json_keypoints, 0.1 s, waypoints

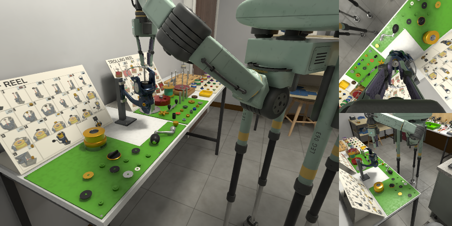R 476 -355 303, 0 0 -100, 98 -20 0, 16. Base. Camera 791 367 431, -46 -79 -41, -87 50 1
{"arm": {"points": [475.9, -355.0, 422.8, 458.7, -351.6, 302.8, 493.7, -358.7, 302.9]}, "base": [0.0, 0.0, 0.000]}

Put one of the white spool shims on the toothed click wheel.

{"arm": {"points": [471.9, -378.6, 419.2, 456.3, -375.7, 299.2, 487.4, -382.0, 299.2]}, "base": [0.2, 0.8, 0.000]}
